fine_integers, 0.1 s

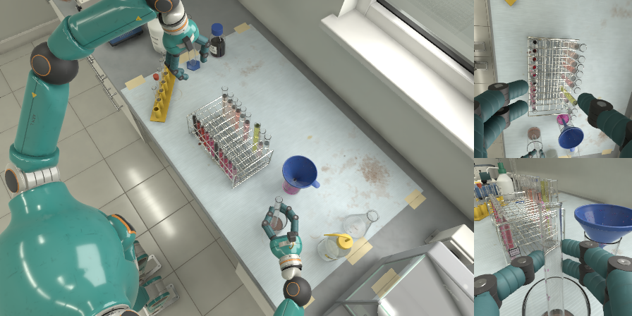R 566 -215 139, 48 85 -21, 87 -49 0, 14, tips 0 -16 145, 12 15 146, -12 15 146. L 555 190 409, 20 0 -98, 98 1 20, 50, tips 0 34 145, 12 -33 147, -12 -33 146. Camera 286 -325 1042, 29 32 -90, 80 -60 4
56620,-21477,13933,-17675,-10371,-14259,1386,0,-1586,14482,1152,1509,14640,-1152,1511,14621,55463,18966,40892,21110,21218,2093,4988,0,3391,14539,1151,-3273,14685,-1151,-3341,14624

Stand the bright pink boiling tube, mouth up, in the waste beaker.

56540,-21396,13483,-17698,-10375,-14243,0,0,815,13263,1152,-344,13832,-1152,-340,13814,55429,18983,40919,21106,21216,2096,5006,0,3418,14597,1152,-3349,14675,-1152,-3389,14618
